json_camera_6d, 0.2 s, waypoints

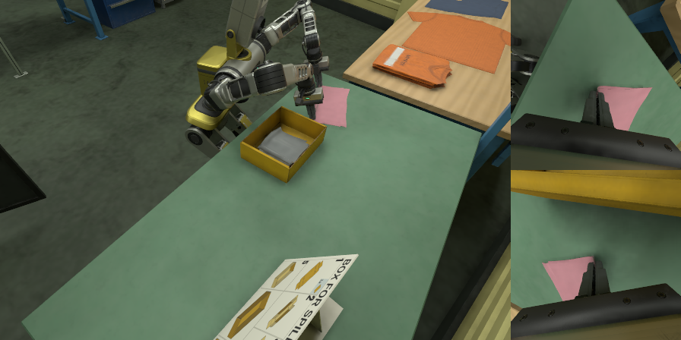R 243 -228 1236, 29 69 66, -92 2 39, 2. L 308 -415 1398, 30 68 67, 92 -2 -39, 2. Base. Camera 1622, 2 -65 -76
{"right": {"position": [0.243, -0.228, 1.236], "rotation": [-0.254, 0.726, -0.639, -0.921, 0.019, 0.388], "gripper": 0.002}, "left": {"position": [0.308, -0.415, 1.398], "rotation": [0.253, -0.730, 0.635, 0.919, -0.023, -0.393], "gripper": 0.002}, "base": [0.000, 0.000, 0.000]}

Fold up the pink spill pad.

{"right": {"position": [0.243, -0.228, 1.236], "rotation": [-0.255, 0.729, -0.635, -0.919, 0.023, 0.394], "gripper": 0.000}, "left": {"position": [0.308, -0.415, 1.397], "rotation": [0.253, -0.730, 0.635, 0.919, -0.023, -0.393], "gripper": 0.000}, "base": [0.000, 0.000, 0.000]}
